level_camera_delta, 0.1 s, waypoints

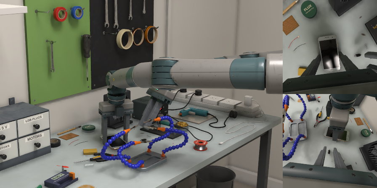R 17 620 1814, -45 85 -26, -49 0 87, 30. L -100 675 1778, -4 100 8, 91 0 41, 77. Camera 689, 0 26 97, 100 -1 0

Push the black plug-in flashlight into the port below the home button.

R500500500500498500500 L499489500500499499490
